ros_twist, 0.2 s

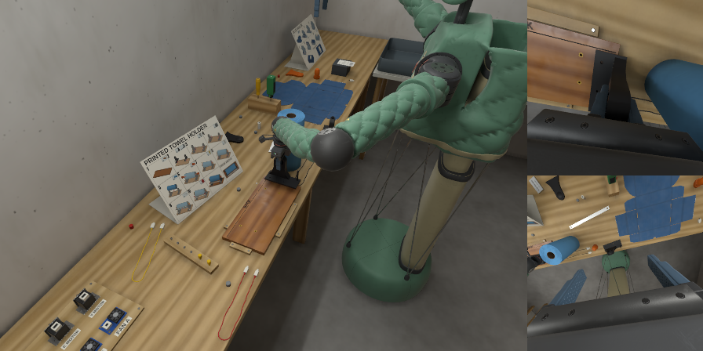R 629 -127 620, 0 0 -100, 0 -100 0, 110. L 592 393 104, 1 0 -100, 0 -100 0, 24. Base. Camera 151 1489 1098, 32 -67 -67, -90 -43 -1

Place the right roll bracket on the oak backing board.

right_twist: {linear: {x: 0.000, y: 0.000, z: 0.000}, angular: {x: 0.00, y: 0.00, z: 0.00}}
right_gripper: {position: 0.110}
left_twist: {linear: {x: 0.001, y: 0.096, z: -0.017}, angular: {x: 0.00, y: 0.00, z: 0.00}}
left_gripper: {position: 0.001}
cmd_vel: {linear: {x: 0.000, y: 0.000}, angular: {z: 0.00}}
